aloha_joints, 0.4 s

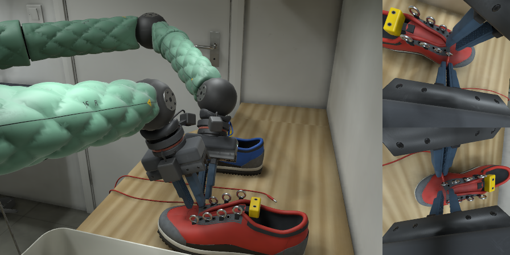R joints 101 38 -106 112 75 -69 -7, 781 -76 92, 35 6 -94, 93 -11 34, 14. L joints 95 34 -103 97 -65 52 -43, 795 -23 73, -6 -56 -83, -99 11 0, 4. Torso joints 546. Base. Camera 863 -610 467, -15 91 -38, 99 15 -1
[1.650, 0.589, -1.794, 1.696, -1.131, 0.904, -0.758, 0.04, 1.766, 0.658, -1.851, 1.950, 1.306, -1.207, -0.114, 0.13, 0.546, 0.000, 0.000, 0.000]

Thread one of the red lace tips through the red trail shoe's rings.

[1.650, 0.570, -1.796, 1.694, -1.139, 0.894, -0.740, 0.00, 1.757, 0.641, -1.867, 1.934, 1.293, -1.188, -0.106, 0.13, 0.548, 0.000, 0.000, 0.000]
